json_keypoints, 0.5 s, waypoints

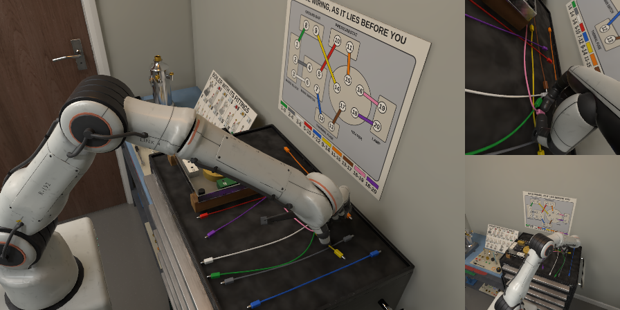R 728 -164 1, 30 -15 -94, 53 85 3, 0, tips 25 52 154, 26 80 156, 9 61 97, -14 57 87, -30 56 79. Base. Camera 238 -651 740, 34 72 -60, 91 -42 0
{"arm": {"points": [691.9, -146.1, 113.5, 723.2, -173.0, 0.3, 733.8, -156.0, 1.0], "thumb": [25.0, 52.3, 153.9], "index": [25.9, 80.3, 155.8], "middle": [9.3, 61.1, 97.3], "ring": [-14.0, 57.3, 87.2], "little": [-29.6, 56.4, 78.5]}, "base": [0.0, 0.0, 0.000]}

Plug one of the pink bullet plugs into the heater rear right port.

{"arm": {"points": [690.7, -146.1, 140.1, 721.8, -173.4, 27.0, 732.5, -156.5, 27.7], "thumb": [24.0, 53.2, 154.0], "index": [26.0, 78.1, 156.0], "middle": [9.3, 62.6, 92.1], "ring": [-14.8, 59.9, 82.4], "little": [-29.7, 57.6, 74.7]}, "base": [0.2, -0.3, 0.000]}
